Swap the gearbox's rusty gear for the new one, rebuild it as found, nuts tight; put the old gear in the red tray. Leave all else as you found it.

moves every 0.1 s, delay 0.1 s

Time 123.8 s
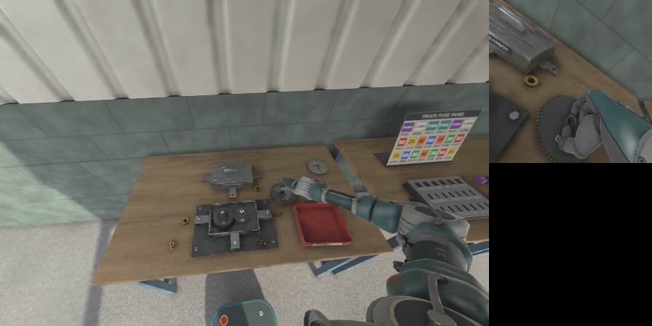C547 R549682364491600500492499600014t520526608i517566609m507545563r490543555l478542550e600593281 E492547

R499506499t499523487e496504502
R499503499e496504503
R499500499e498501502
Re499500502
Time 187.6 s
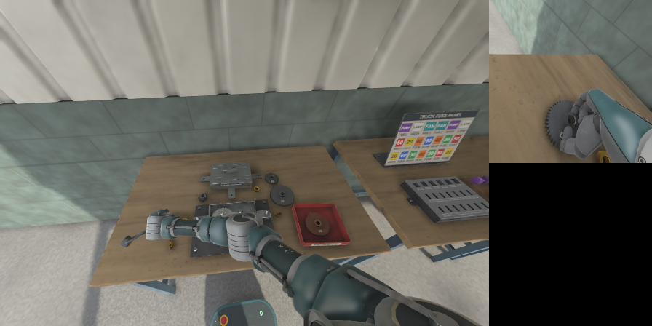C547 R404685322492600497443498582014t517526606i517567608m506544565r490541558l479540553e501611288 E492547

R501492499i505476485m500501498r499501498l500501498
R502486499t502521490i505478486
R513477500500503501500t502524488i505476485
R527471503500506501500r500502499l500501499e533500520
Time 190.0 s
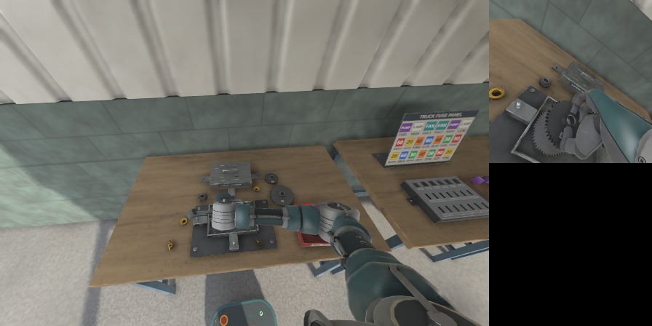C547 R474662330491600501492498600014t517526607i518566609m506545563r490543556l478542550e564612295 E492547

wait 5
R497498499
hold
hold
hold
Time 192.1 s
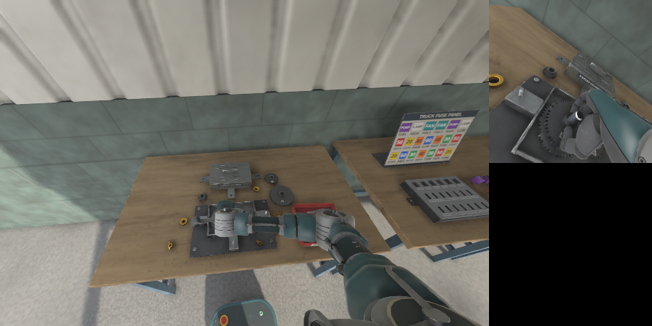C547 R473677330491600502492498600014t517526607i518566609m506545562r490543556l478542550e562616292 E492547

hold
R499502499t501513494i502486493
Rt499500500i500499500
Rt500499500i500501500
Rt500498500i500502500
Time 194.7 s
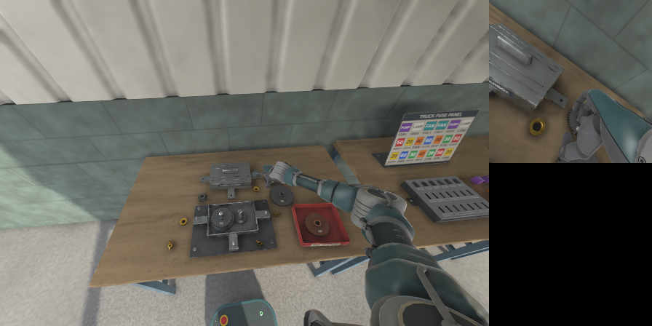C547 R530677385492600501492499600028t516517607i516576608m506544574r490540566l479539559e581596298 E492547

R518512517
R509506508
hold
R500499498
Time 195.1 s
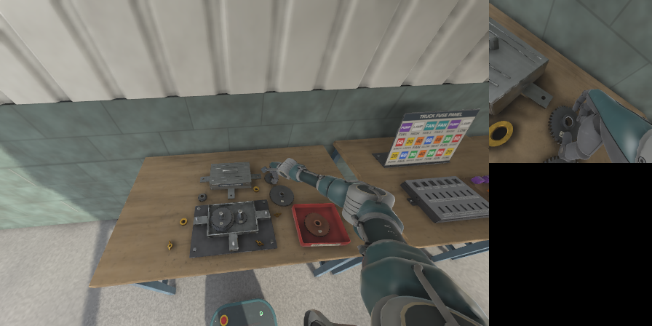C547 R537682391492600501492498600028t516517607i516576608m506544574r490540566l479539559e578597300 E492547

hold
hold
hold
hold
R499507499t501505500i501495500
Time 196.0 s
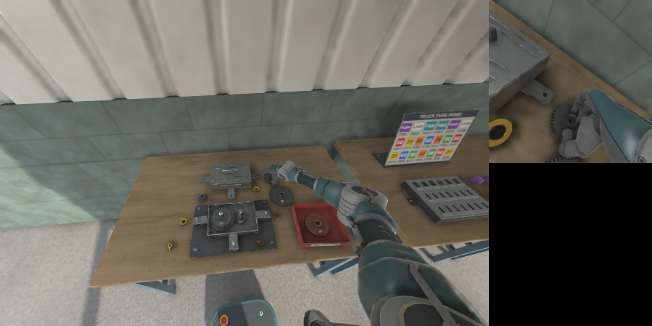C547 R537686392492600501492498600021t517521606i517570608m506544574r490540566l479539559e575599300 E492547

Ri500495500
Rt500504501i500501500
Ri500501500
Rt501504501
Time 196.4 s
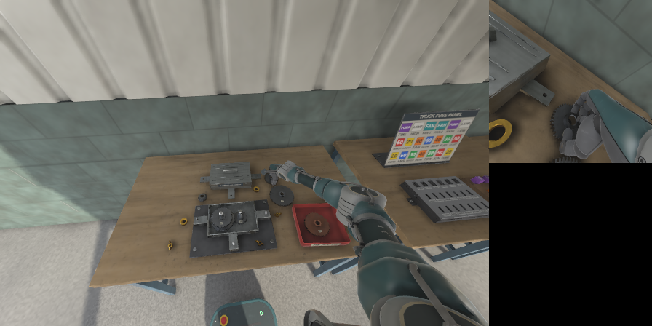C547 R537686392492600501492498600018t516524606i517570608m506544574r490540566l479539559e575599300 E492547

Rt501504500
Rt501504500
hold
Rt501507498i502491497m500500499r500500499l500501499
Rt501516494i503482492m500500497r500500497l500501498
R500499498t503523489i505477487l501500497e501497502
R500495498i504478487m500500497r500500497l501501497
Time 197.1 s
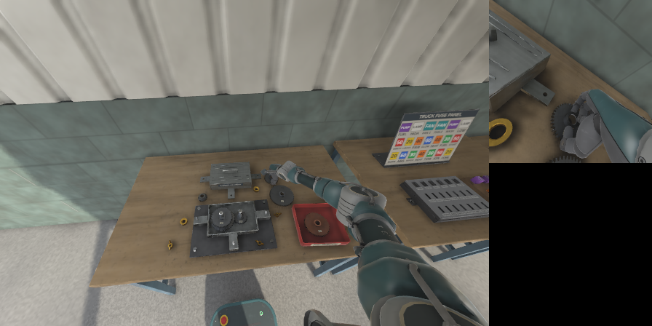C547 R537686392492600501492498600014t517527606i517568607m506544572r490540564l479539558e575598301 E492547

R500491498t503524489i505477487m500500497r500500497
R497486496t503524488m500500497r500500497l500500498
R488479485m500500497r500500497l500500498
R479474472
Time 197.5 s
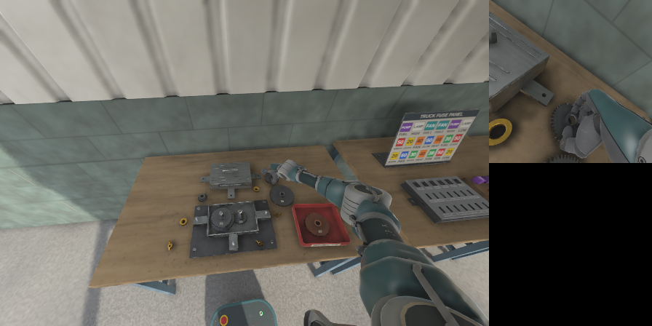C547 R535681389492600501492498600014t518527607i517568608m506544568r490540560l479540554e579596298 E492547

R473474463t502525486m500500497r500501497l500501498
R470476460
R468479457i505477486m500500497l500501498
R468480457e509499493
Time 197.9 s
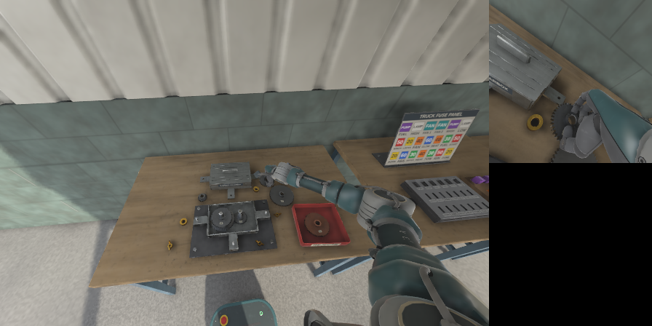C547 R525672375492600502492498600013t517527607i517568608m506544565r490541557l479541552e588596293 E492547

R468482457m500501498r499501499l500501499e506500495
R468482457e502503496
R468483456e499505497
R468484456r500502499e496507498
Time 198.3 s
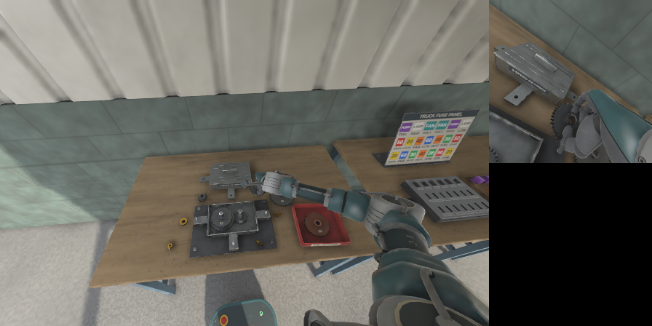C547 R512665357492600502492498600014t517528607i517568608m506545563r490542557l478542551e589597291 E492547

R467486456e492509500
R467487456e489511501
R470492460e487512501
R475497466e487512500
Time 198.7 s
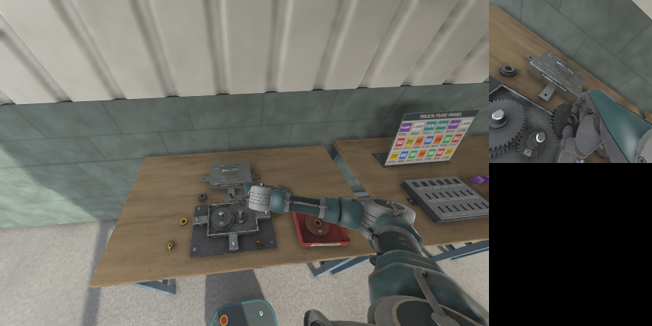C547 R498659339492600501492498600014t517528607i517568608m506545563r490543556l478542551e584602291 E492547

R485501479500500500500e492508500
R494503492
R499505499
R500505499
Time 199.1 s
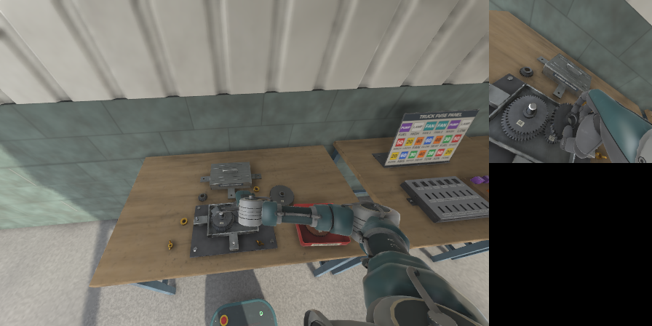C547 R494660332492600502492498600014t517528607i517568608m506545563r490543556l478542551e582605291 E492547

hold
hold
R499499499
hold
hold
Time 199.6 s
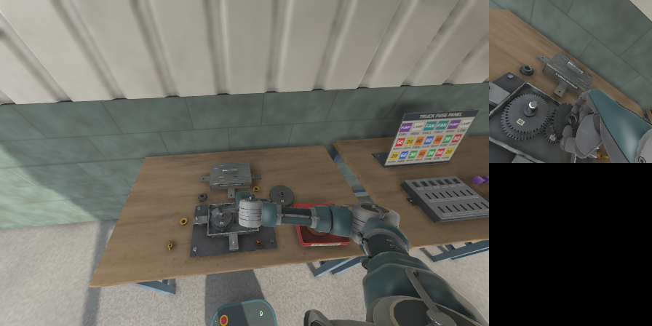C547 R494662332492600501492498600014t517528607i517568608m506545563r490543556l478542551e582605291 E492547

R499498499
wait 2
R500499499500502500500
R501500499500504500500
R501500499500505500500
R501500500500505500500
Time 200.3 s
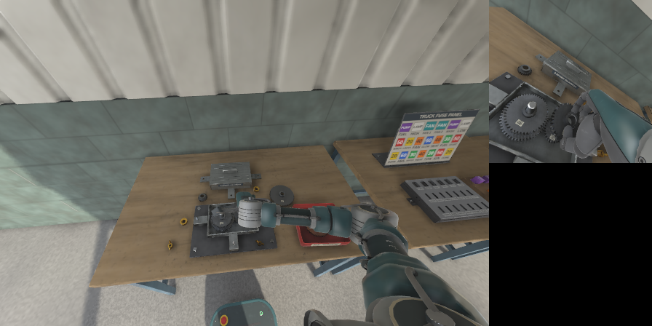C547 R494662332492600501497498600014t517528607i517568608m506545563r490543556l478542551e581606290 E492547

R500501500
R500502499
R499504498
R499507498
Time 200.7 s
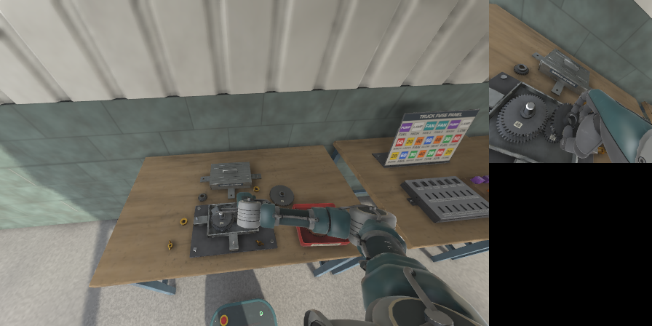C547 R494664332492600502499498600014t517528607i517568608m506545563r490543556l478542551e581607290 E492547

R499512499
R500516499
R500518499
R501517498e498503498
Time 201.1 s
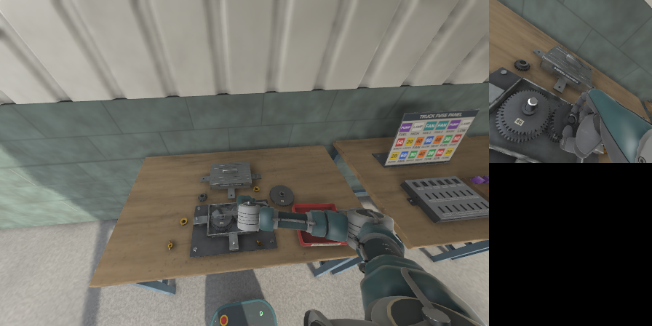C547 R494670332492600502499498600014t517528607i517568608m506545563r490543556l478542551e580610288 E492547

R501514498
R501510499
R500508498
R499509498
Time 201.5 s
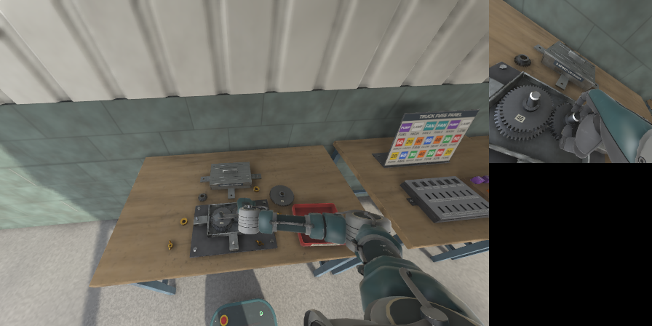C547 R494675332491600502499498600014t519528607i517568608m506545562r490543556l478542551e579611288 E492547

R499507498
hold
hold
hold
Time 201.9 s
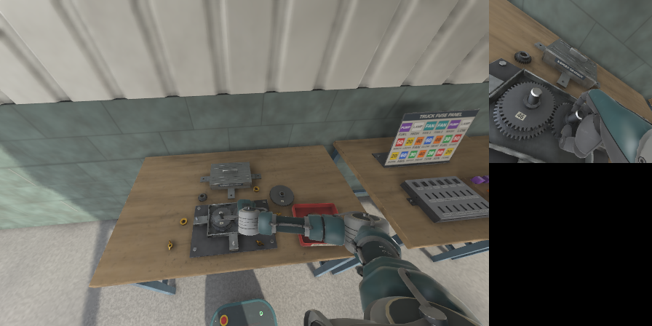C547 R494677332491600502499498600014t519528607i517568608m506545562r490543556l478542551e579611287 E492547

R499501499t499513494i502487494
Rt500499500i500499500
Ri500501500
Rt500498500i500502500
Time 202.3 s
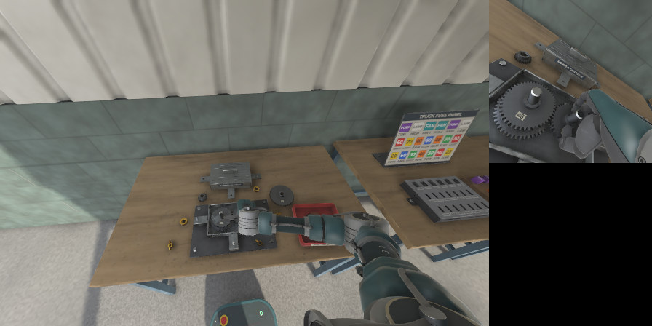C547 R494677332491600502499498600016t520526607i517570608m506545563r490543556l478542551e579611287 E492547

Rt500498500i500502500
R499499499t500497501i500502500
R499492499t499491501i499508499m500498503r500498503l501498502
R498485499t497492499i499507499m500497506r500497504l501498503
R498481499i500504499m500500508r500498507l501498506
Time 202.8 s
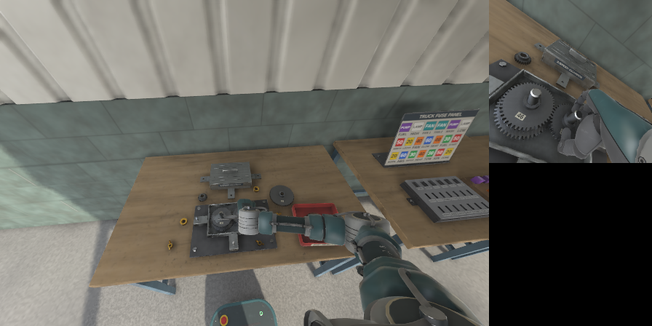C547 R494674332491600502499498600026t518519608i516577608m506543566r490541558l479540553e579611288 E492547

R497479500m500500507r500500504
R489475506i500499500m500501507r500500503l500499503e494492513
R477473513m500500503r500500502l500500502
R464484520500498500500r500500502l500500502
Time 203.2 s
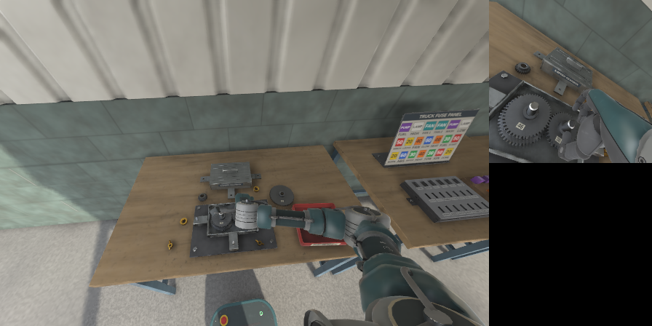C547 R489664335491600502499498600028t517517606i516577607m506543574r490541563l479539558e576608293 E492547

R455499525r500500502
R452509526500498500500r500500502e453504517
R452514526501498500500e451503514
R454518526501498500500e450503510
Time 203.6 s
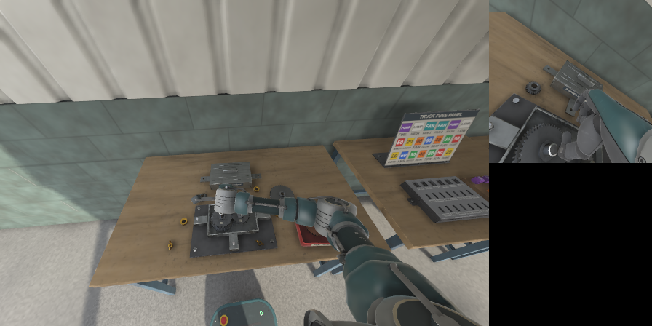C547 R470666346492600501496498600028t517517606i516577607m506543574r490541566l478539559e557610300 E492547

R455520525501498500500e449503507
R455522525501498500500e447501504
R457524523501498500500e445499500
R467523518
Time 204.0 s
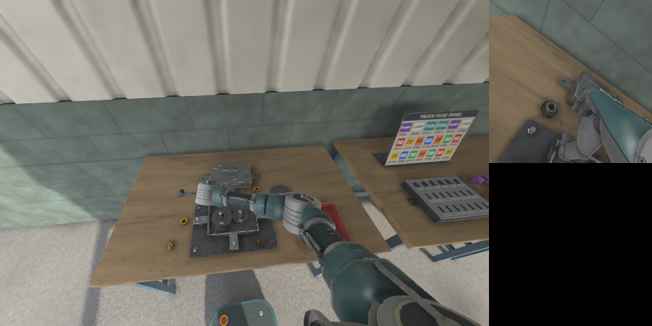C547 R451676357492600501493499600028t517517606i516577607m506543574r490541566l479539559e534610301 E492547

R478520512501499500500
R489512506
hold
hold
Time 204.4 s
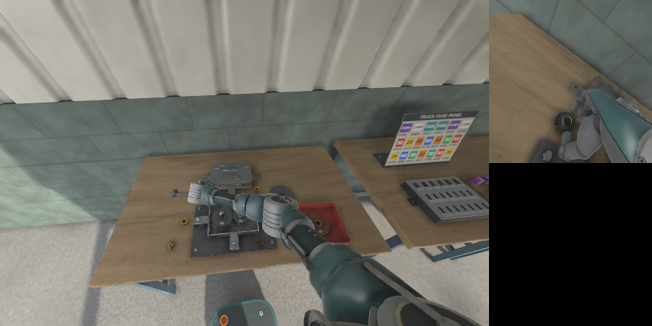C547 R445681360492600501492498600028t517517606i516577607m506543574r490541566l479539559e525610300 E492547

R501500499
hold
hold
hold
R499508499t500505500i500495500
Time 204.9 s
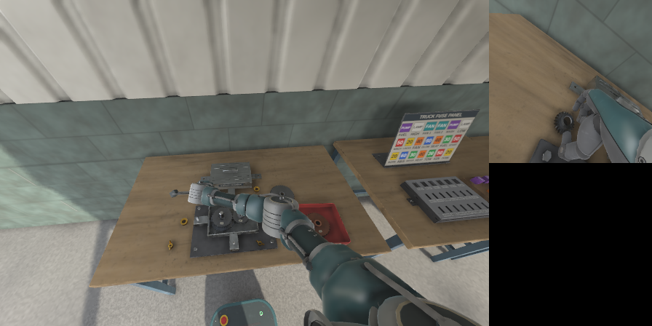C547 R445681360492600502492498600028t517517606i516577607m506543574r490541566l479539559e525610300 E492547

R498514499e491499498
R498513499i500495500e491498499
R499506500i500495500
R500503499t500497500i500495500
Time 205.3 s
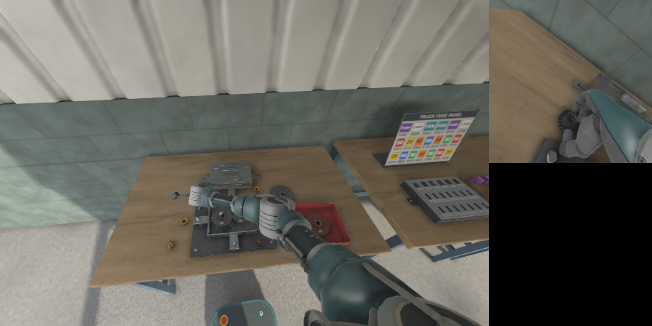C547 R445685361492600502492498600020t516522606i517571607m506543574r490541566l479539559e522610300 E492547

R501503499500500500500i500500501
R500502499t500508498i501493497m500500499r500500499l500500499
Rt502518495i503485493m500500497r500500497l501500497
Rt503525491i504479489m500500497
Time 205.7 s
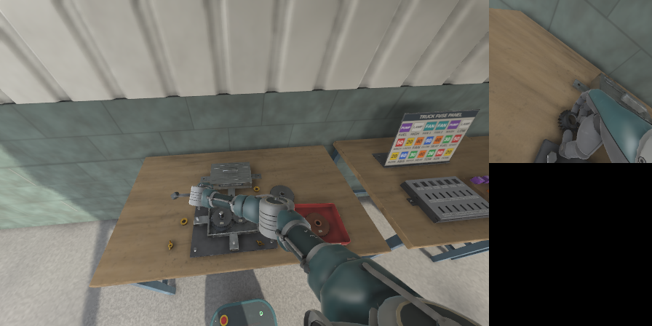C547 R445686361492600502492498600019t516521606i517568606m506543573r490541565l479539558e522610299 E492547

Rm500500497r500500497
Rt503526490i503477488m500500497r500500497l501501498
R501501499t504525489m500500497l501501498
R501499499t505525489m500500497r500500497l500500498
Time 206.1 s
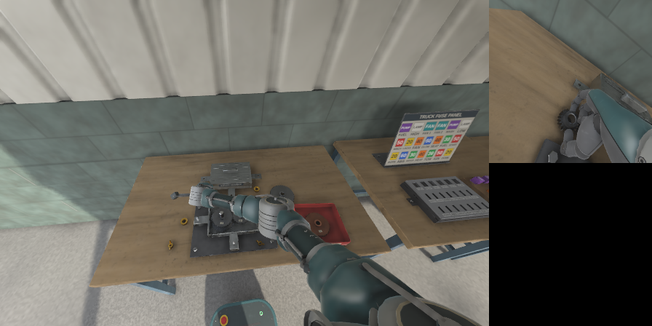C547 R444686361492600501492498600019t515522607i518568607m506543569r490541561l479540555e522610300 E492547

R501496499m500500497l500500498
R501493499m500500497r500501497l500500498
R501488498
R507478490t503526486m500501497r500501498l500501498
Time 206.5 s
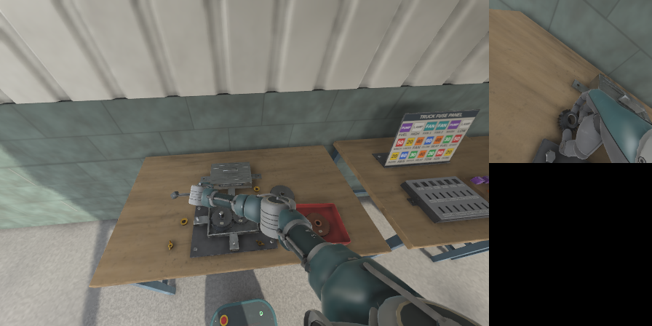C547 R445683360492600501492498600019t517522608i517568607m506543565r490541558l479540553e524610300 E492547

R515469482
R524468475r499501498e542498507
R528470470e543497505
R529473468e542498501
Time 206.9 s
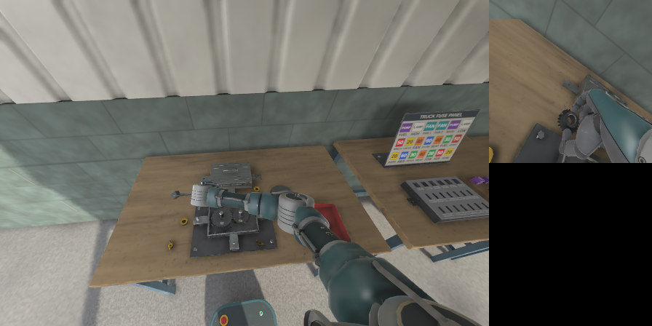C547 R454670351492600502492497600019t517522608i517568607m506544563r490542556l478541551e541609302 E492547

R529475467e539498498
R530477466e538498496
R530480465e536498494
R528487467e532499492
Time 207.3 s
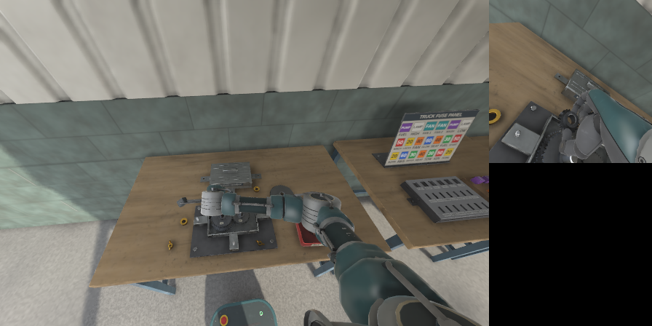C547 R467661337491600502492497600019t517522609i517568607m506544563r490542556l478541551e557608301 E492547

R523494472e526500492
R513500484
R504504494
R499506499
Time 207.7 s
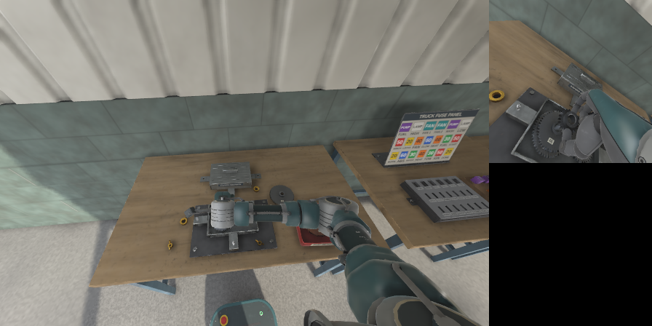C547 R473660330492600502492498600019t517522609i517568607m506544563r490542556l478541551e563609299 E492547

R499506499
hold
hold
hold
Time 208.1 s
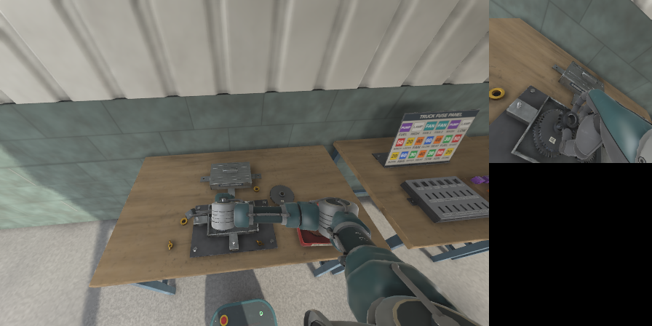C547 R474662330492600501492498600019t517522609i517568607m506544563r490542556l478541551e564609298 E492547

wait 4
R499502499498500501500
R500505498496500501500
R500507498496500500500
R500510499
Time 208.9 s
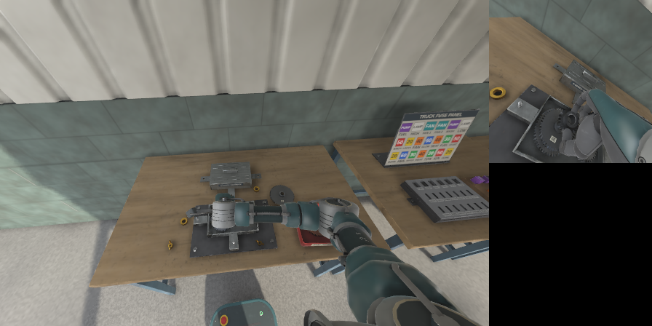C547 R474663330491600498492502600019t517522609i517568607m506544563r490542556l478541551e564610298 E492547

R499516499t502526485i505477488m500501500r500501500l500501500
R499520498
R499516498
R500509499
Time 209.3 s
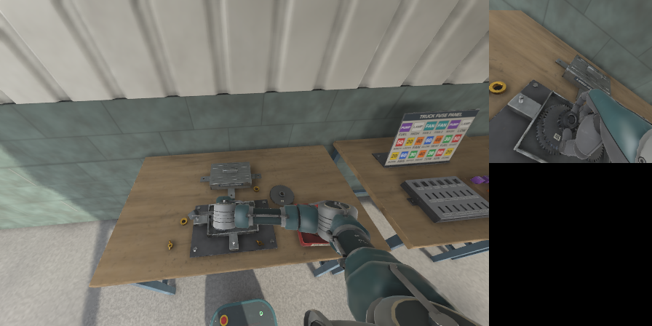C547 R474671329491600497492503600019t517523609i517568608m506545563r490543556l478542551e563612295 E492547

hold
hold
R499501499t501521491i503481492
Rt500507497i501493498
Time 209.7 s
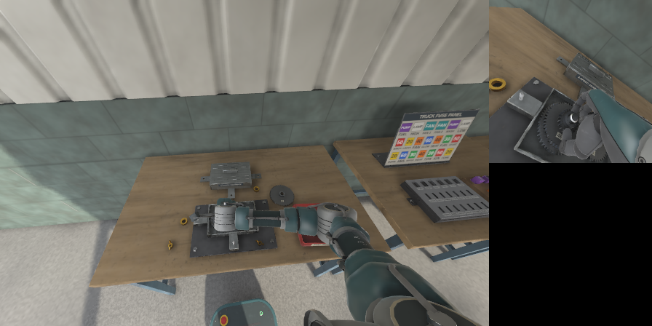C547 R474672330491600497492502600019t517523609i517568608m506545563r490543556l478542551e563613295 E492547

R499502499t500499500i500501500
hold
Rt500498500i499503501
R500500498t500497500i500503501e501497502
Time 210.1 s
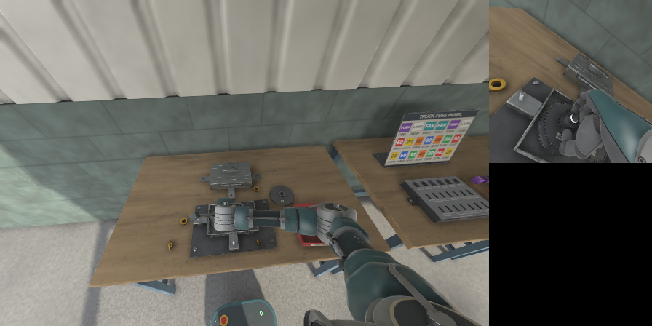C547 R474672330491600497492502600020t517522609i517569607m506545563r490543556l478542551e563613295 E492547

R500495498t500494500i499507501m500499502r500499501l500499501e501495504
R502488500t499496498i499509500m500499505r500498504l500500503
R513480506t499498498i499506499m500498507r500499503l501498505
R528478513501500500500i500502499m500499507r500499507l501499503
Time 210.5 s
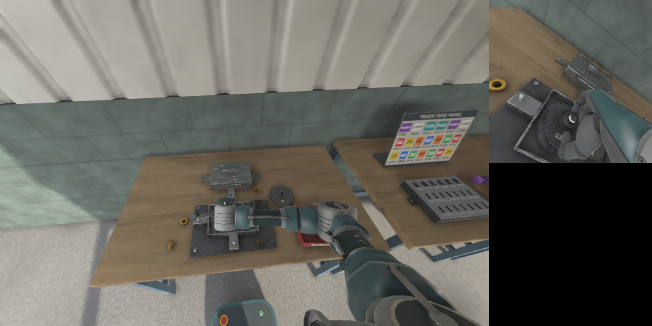C547 R475669330491600497492503600029t516516608i516576608m506544566r490541559l478541553e566610297 E492547

R540486518t500501499i500499500m500500506r500499505l501498505
R546495520501500500500r500499505e540480494
R548501521r500500502e539479492
R548504522m500500501r500500502l500500502e535481489
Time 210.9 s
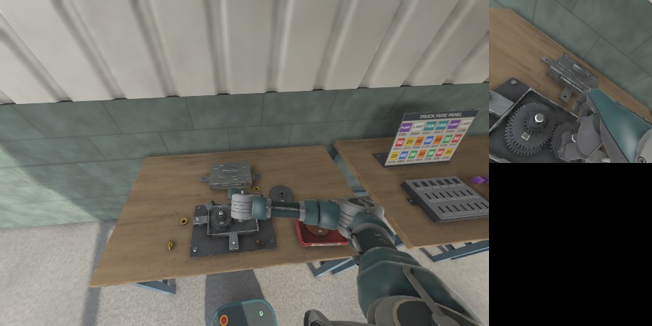C547 R495664340491600498492501600028t516517606i516576608m506544574r490540565l479539559e582602294 E492547

R548507521501500500500r500500501l500500501e532483486
R548509521e529484486
R548510521501500499500e525485487
R547511521e521486488
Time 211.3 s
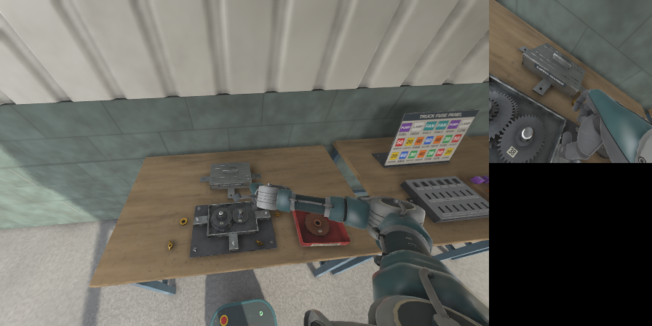C547 R513668348491600499492500600028t516517606i516576608m506544574r490540566l478539560e594595289 E492547

R547513520501500500500e518488489
R547515520501500500500e515490490
R546516520e510493493
R543517519501500500500e506495496
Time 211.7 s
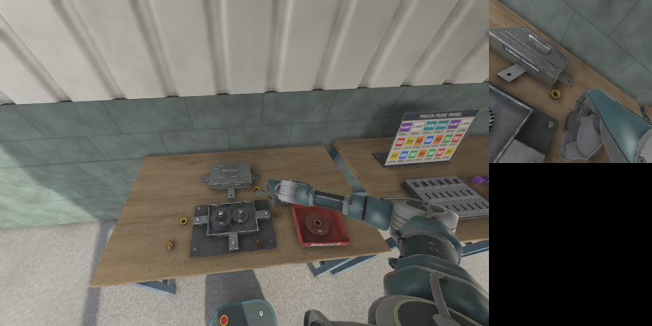C547 R534674358491600500492499600028t516517606i516576608m506544574r490540566l478539560e600591285 E492547

R534518515
R522516510501500499500
R510510503501500499500
hold
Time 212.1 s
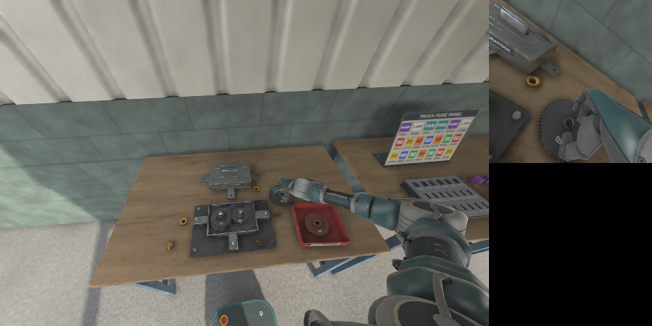C547 R547681364492600501492499600028t516517606i516576608m506544574r490540566l478539560e600591284 E492547

R500499499
hold
hold
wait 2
R498507499t501505500i501495500
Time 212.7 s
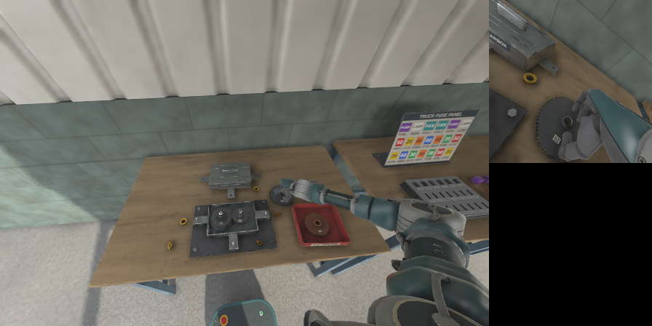C547 R547681364492600501492498600028t516517606i516576608m506544574r490540566l478539560e600591284 E492547

R498513500
R499512499i501495500
R499506499t500502500i500495500
Ri500495500
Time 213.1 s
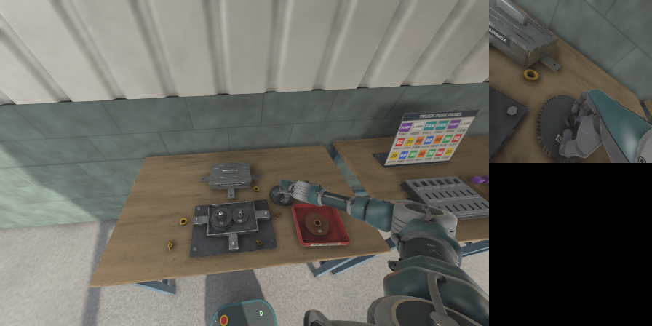C547 R547686364492600501492498600020t517522606i517571608m506544574r490540566l478539560e598594284 E492547

Rt500501500i500495500
R500501499t501504500i500501500
hold
Rt501504501i500501500
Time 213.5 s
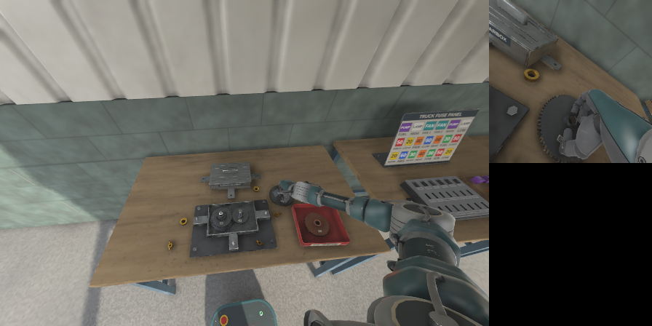C547 R547686364492600501492498600017t517524606i517569608m506544574r490540566l478539560e598594284 E492547

Rt500504501
hold
Rt500499500
Rt501507497i502490496m500500499r500500498l501500499
Rt502517493i504482491m500500497r500500497l501500497
